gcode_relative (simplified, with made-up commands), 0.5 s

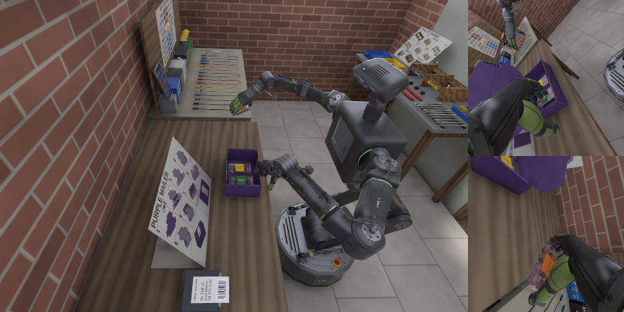R 510 -389 139, 31 -32 -90, 74 67 2, 96, tips 15 -18 119, 21 108 121, 4 105 126, -12 105 122, -28 102 103. L 425 152 146, 17 2 -99, -7 100 1, 69, tips 15 -5 125, 21 -88 126, 4 -88 126, -13 -89 122, -27 -87 110. Base. Camera 595 815 905, -4 -73 -68, -100 1 4

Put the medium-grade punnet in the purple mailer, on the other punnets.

T1 G91 G1 X0.1 Y79.8 Z-2.2 A0.1 B0.0 C9.7 S94.6
T2 G91 G1 X13.2 Y10.0 Z3.1 A-8.1 B5.8 C10.2 S44.3
T2 M100 (thumb) 0.1 -12.9 0.0
T2 M100 (index) 0.0 12.8 0.0
T2 M100 (middle) 0.0 13.0 0.0
T2 M100 (ring) 0.0 11.6 0.0
T2 M100 (little) 0.8 11.6 0.4
